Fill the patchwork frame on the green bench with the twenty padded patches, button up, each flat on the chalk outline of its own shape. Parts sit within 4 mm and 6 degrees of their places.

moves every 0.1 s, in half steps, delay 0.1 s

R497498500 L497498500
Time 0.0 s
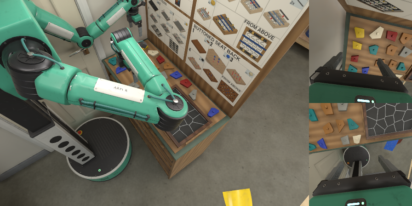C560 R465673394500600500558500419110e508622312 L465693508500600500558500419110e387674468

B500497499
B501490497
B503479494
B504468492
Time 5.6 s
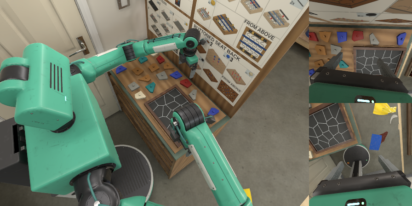C560 R522673305499600500544500410110e557644223 L542693417500600501544501410110e459676438

Re501512504 Le504502505
R496500498e501512504 Le502502503
Re501510504 Le502500503
hold
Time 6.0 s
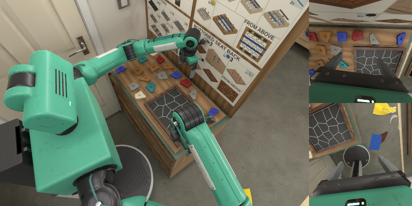C560 R522673305499600500544500410110e557646224 L542693417500600500544501410110e459676440

Re501506502 Le503504500
L499500498
hold
hold
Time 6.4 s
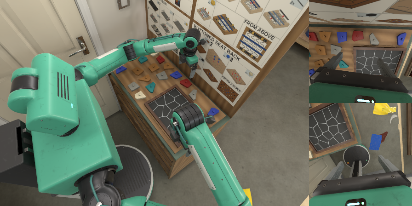C560 R522673305499600500544500410110e557647224 L542693417500600500544501410110e460676441

hold
R506500485e493490475 L482510499499500498460e480498513
R517500466e483476445 L464524500499502498460e459490529
R533498439e466468405 L436542502502502499460e430480547
R546498416e453484384 L411560503502502499460e403472558
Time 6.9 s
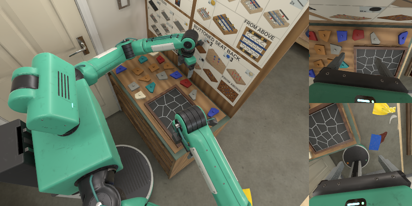C560 R524673302499600500544500410110e555644219 L539696417500600500543500410087e455675444

R555498404e443504382 L395572506500502500460e388480555
R553500408 L390578505497502500479e393502538
R543500431 L390582505497502500500
R527500456 L391578507498502501500
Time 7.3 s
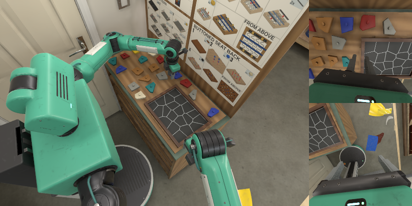C560 R535673283499600500544501410110e543643194 L518711418501600501542500409027e433672455

R512498480 L394566507500504500500
L401552506
R497498500 L424548503
L453548501
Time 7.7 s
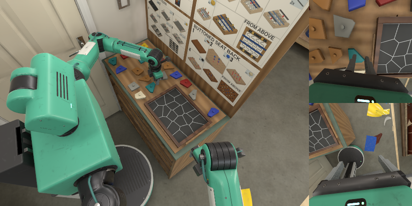C560 R539673277499600500544501410110e539644188 L496725420502600500540500408027e410674458

L477532500
hold
hold
hold
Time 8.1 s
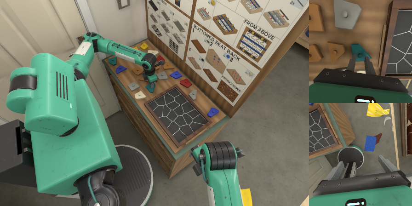C560 R539673277499600500544500410110e539644188 L490732420501600500540500408027e404674458

hold
hold
R496498498
L499496498
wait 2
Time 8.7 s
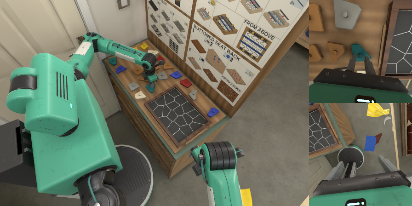C560 R539673277499600500544500410110e539644188 L490732420501600500540500408027e404674458

hold
L496512501
L494522502
L494522502
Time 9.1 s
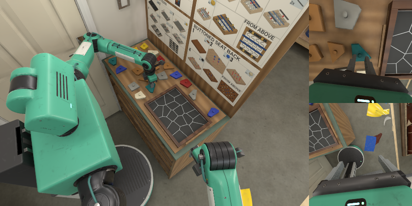C560 R539673277499600500544500410110e539644188 L490733420501600500540500408027e403675458

L497516500500500500473
L497508500
L499502498
hold
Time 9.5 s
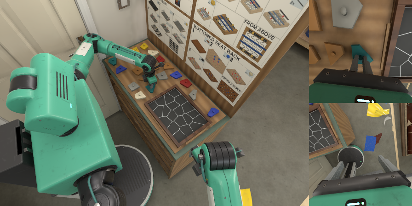C560 R539673277499600500544500410110e539644188 L489736420501600500540500408013e403676458

L499494498
L497470500
L502444499500502500500
L511438489500508500500
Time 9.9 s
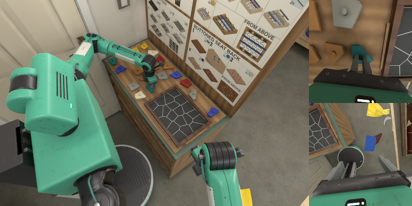C560 R539673277499600500544500410110e539644188 L489734420501600500540500408013e403675458

L526448475500518500500
R499498498 L551466455500532500500
L573484438500546500500
L587494427500552500500
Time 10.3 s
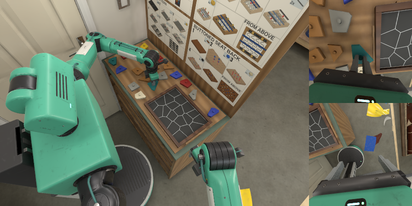C560 R539673277499600500544500410110e539644188 L495724415501600500527499404013e411675458

L589498423500556500500
L588498421500556500500
L588498421500556497500
L589498423500556497500
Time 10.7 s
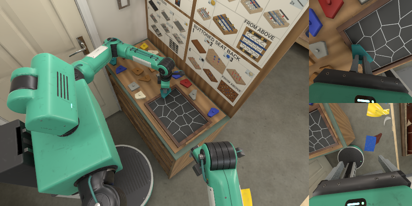C560 R539673277499600500544500410110e539644188 L514723399500600499487499401013e437680451

L589498423500556497500
L589498423499556498500
L589498423499558498500e599484435
L589500423500558497500
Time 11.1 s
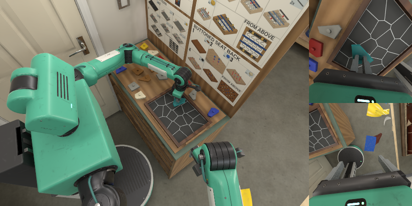C560 R539673277499600500544500410110e539644188 L534723383500600499447499415013e459681439

L588500424500556497500
L586502428499554498500
L580508433499550498500
L559512449500538497500
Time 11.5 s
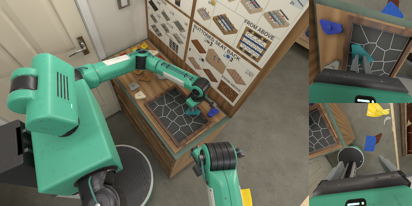C560 R539673277499600500544500410110e539644188 L553724366499600499417499444013e479677423

L537514469500524497500
L516508488
L502502499499502498500
L497498502
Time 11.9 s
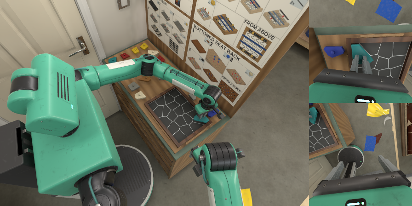C560 R539673277499600500544500410110e539644188 L563726358500600499408499462013e486676413

hold
hold
hold
hold
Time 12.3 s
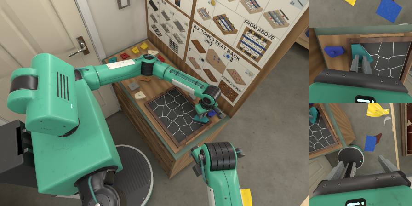C560 R539673277499600500544500410110e539644188 L563726358500600499408500462013e486676413

hold
hold
L497510505
L496522508
L497528505
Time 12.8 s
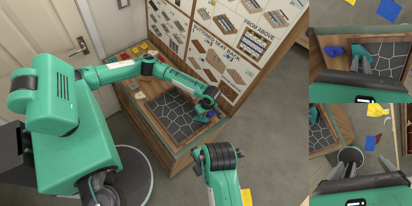C560 R539673277499600500544500410110e539644188 L562728359500600499408499462013e486677413

L497528502
L498524501
L498514501500500500514
L497506500
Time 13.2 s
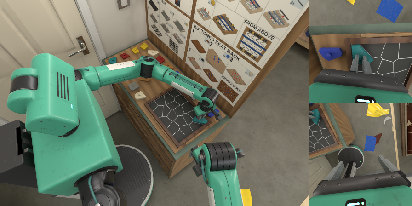C560 R539673277499600500544500410110e539644188 L563734359500600499408499462013e485680413

hold
hold
L498494501
L498472501
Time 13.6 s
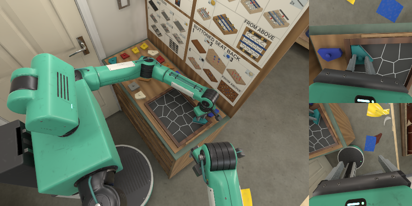C560 R539673277499600500544500410110e539644188 L563734359500600499408499462027e485680412

L495450504
L484448512e496472521
L471462528502502499500
L447478552500504500500
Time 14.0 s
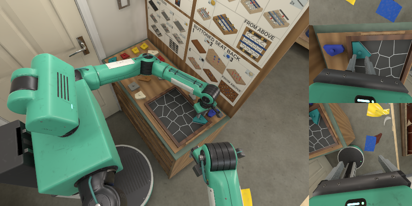C560 R539673277499600500544500410110e539644188 L561726361500600499408500462027e485676415

L424488572500506500500
L410494586500506500500
L407498588500506500500
L405500589500506500500
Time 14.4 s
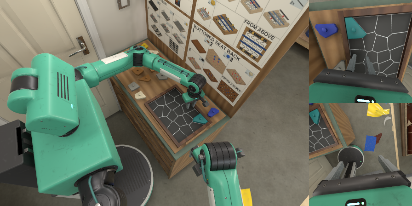C560 R539673277499600500544500410110e539644188 L545723376501600499406500466027e472676430

L405500589500506500500
L406498591500506503500e398488567
L405500589500506503500e399480559
L407500588501506502500
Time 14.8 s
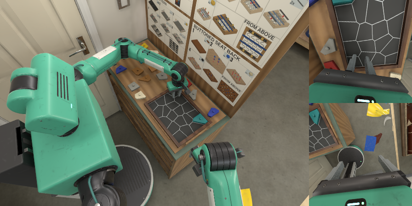C560 R539673277499600500544500410110e539644188 L526724395500600499405500470027e451675446

L407500588500506500500
L408498590500506500500
L405500589501506502500
L407500588501506502500
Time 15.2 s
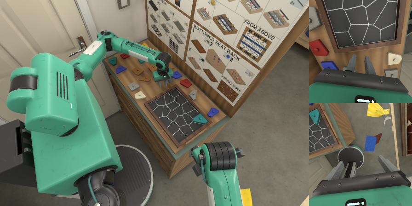C560 R539673277499600500544500410110e539644188 L506724414501600499403500474027e426671456

L408502587501506502500
L411512585500506500500
L416522578500506500500
L437534559
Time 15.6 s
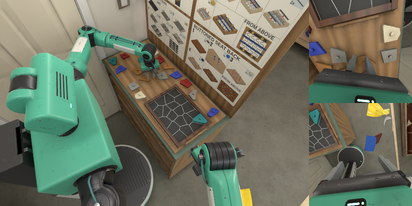C560 R539673277499600500544500410110e539644188 L487726433500600499402500479027e400665460

L460538536501502502500
L482524516
L494508505
hold
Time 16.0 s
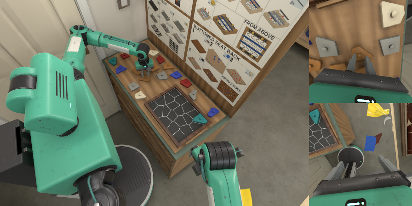C560 R539673277499600500544500410110e539644188 L480732440500600499402500480027e389663459

hold
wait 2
L500498497
L502498496
hold
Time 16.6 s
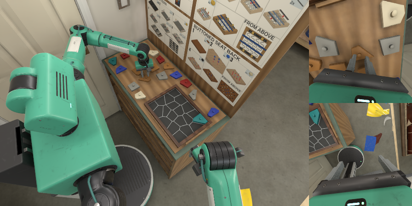C560 R539673277499600500544500410110e539644188 L480732440500600500402500480027e389663459

hold
hold
L498508501
L497518502
L498520501
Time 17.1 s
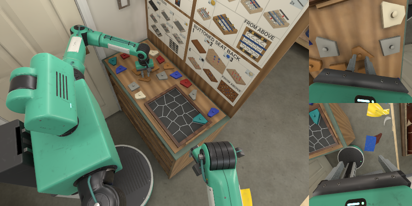C560 R539673277499600500544500410110e539644188 L480733440500600500402500480027e390663459

L500516500500500500473
L499508498
hold
hold
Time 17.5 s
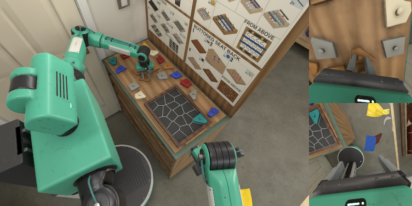C560 R539673277499600500544500410110e539644188 L480737440500600499402499480027e390665459

hold
hold
L499494498
L499468498
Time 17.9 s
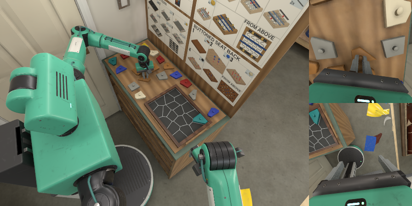C560 R539673277499600500544500410110e539644188 L480737440500600500402500480013e390665459

L500442497502498499500e500480503
L509438488500490500500
L517448474500476500500
L537466453500454500500
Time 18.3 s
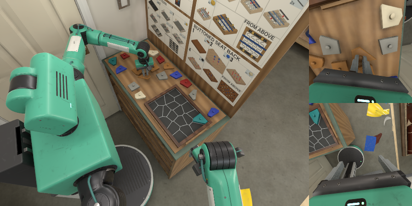C560 R539673277499600500544500410110e539644188 L481727439500600500403500477013e390662459

L554484433500436500500
L565494421497426500500
L566498418499422498500
L564498417500420500500e598532489
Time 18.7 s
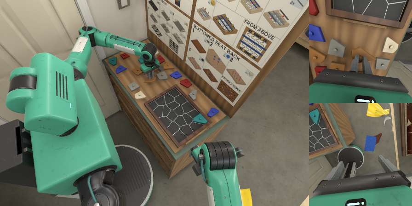C560 R539673277499600500544500410110e539644188 L491723427500600500421500439013e404666460

L564498417500418500500e603528483
L567498417499418498500
L566498418499420498500
L564498417497420500500
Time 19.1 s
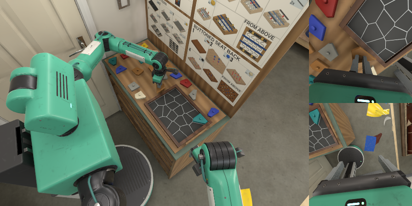C560 R539673277499600500544500410110e539644188 L506723409500600500469500405013e425673456

L566498418498420501500
L566500418500418500500
L566498418500418500500e593522447
L564498420499420498500
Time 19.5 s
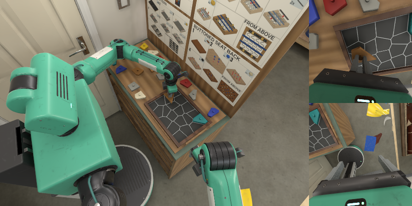C560 R539673277499600500544500410110e539644188 L520723392500600500528500404013e446680447

L566498418500420497500
L563498418500418500500
L564498420500418500500
L564500420499420498500e577494430
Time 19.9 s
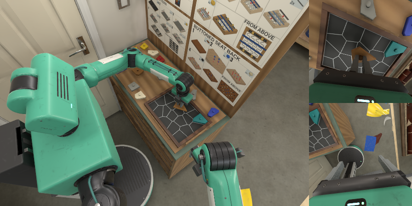C560 R539673277499600500544500410110e539644188 L534723374500600500577500437013e464685433

L564502420500420497500e573484431
L562502424500422497500e568492424
L557508427500428500500
L542512447499446498500
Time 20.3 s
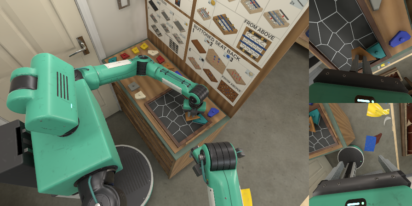C560 R539673277499600500544500410110e539644188 L549724357500600501600500490013e480684418

L525514467499466498500
L510508487500482497500
hold
hold
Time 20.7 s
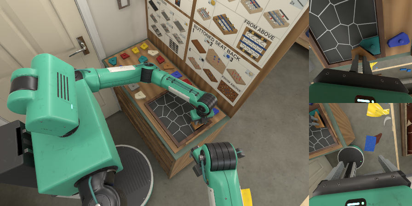C560 R539673277499600500544500410110e539644188 L556726348500600501598500519013e485686408

hold
hold
hold
L498500504
L497498505
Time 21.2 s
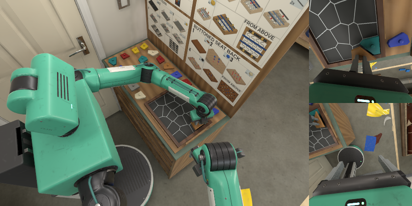C560 R539673277499600500544500410110e539644188 L556726348501600501598499520013e485686408

hold
hold
hold
L497510500
L494522499
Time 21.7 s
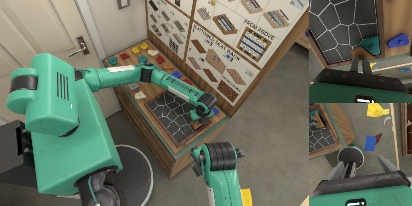C560 R539673277499600500544500410110e539644188 L556726349501600501598499520013e485686408

L494530499
L496528501500500500500
L497522500
L499514498500500500514
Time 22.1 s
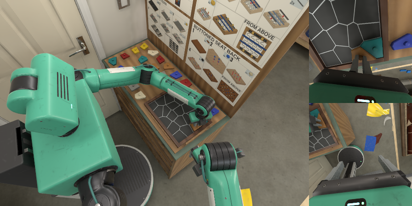C560 R539673277499600500544500410110e539644188 L555733348500600501598500520013e484689408

L499506498
hold
L497498502
L497494502
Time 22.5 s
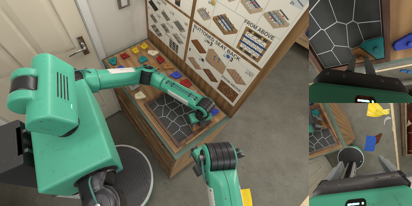C560 R539673277499600500544500410110e539644188 L555734348500600501598500520027e484690407

L498472501
L498452504
L497450515500506500500e505472513
L493462536501514502500e497474525
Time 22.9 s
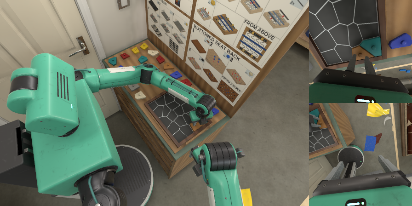C560 R539673277499600500544500410110e539644188 L555728349500600501598500519027e484688408

L492476567504524499500e485476542
L489488593506532501500e472478555
L489494610507538499500e466478560
L489498613507540499500e461478561
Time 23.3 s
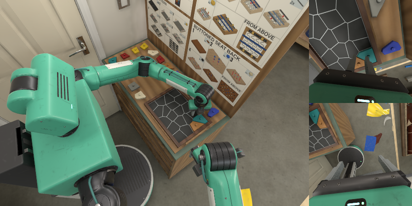C560 R539673277499600500544500410110e539644188 L554724364500600504600500500027e481683417

L487498614507542499500
L487496614507542499500
L489498615506540498500
L489500615508540497500
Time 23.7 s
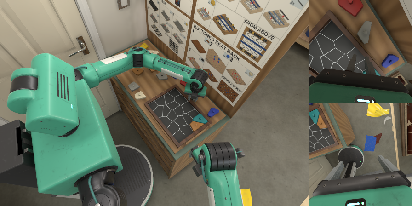C560 R539673277499600500544500410110e539644188 L552724389503600509595500469027e471678430

L487500617508542497500e450476549
L487502614508542497500
L488510611506540495500
L489522603505536496500
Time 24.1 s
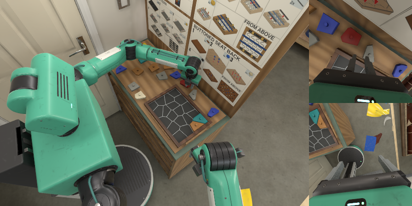C560 R539673277499600500544500410110e539644188 L550724413509599512581500442027e460674441

L490530579505528496500
L494534548503518498500
L496524521502508499500
L498508507
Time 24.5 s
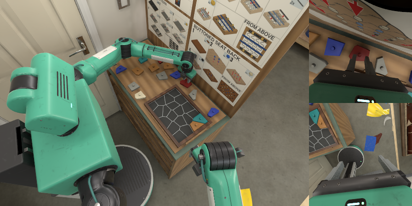C560 R539673277499600500544500410110e539644188 L549731428513598512570500428027e452675446

hold
hold
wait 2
L498498497
L499498496
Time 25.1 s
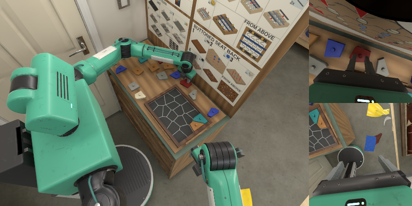C560 R539673277499600500544500410110e539644188 L549732428513598512570500428027e451675446

hold
hold
hold
L496508501
L496518501
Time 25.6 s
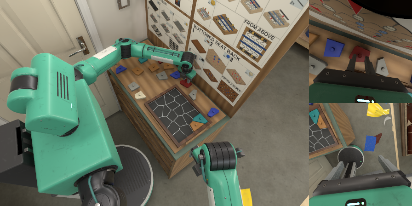C560 R539673277499600500544500410110e539644188 L549732428513598512570500428027e451675446

L496520501
L498516501500500500473
hold
L497502500
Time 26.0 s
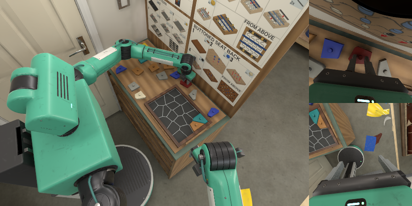C560 R539673277499600500544500410110e539644188 L549736428513598512570500428015e451677445

hold
L497494500
L497470500e501482504
L498444497
L496436482
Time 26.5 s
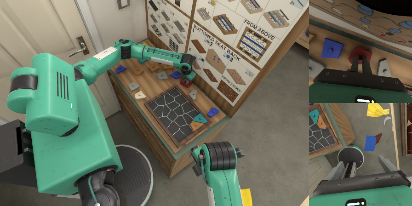C560 R539673277499600500544500410110e539644188 L549734428513598512569500428012e451676446

L496448462500502500500
L494468431500504500500
L489484402500504500500
L487494383500506500500e537506476
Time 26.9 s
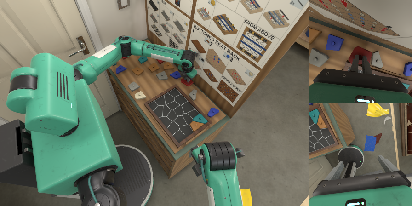C560 R539673277499600500544500410110e539644188 L548723420513598512569500427012e453673446

L486496379500506500500
L487498376500506500500
L487500376
L488500377498504501500
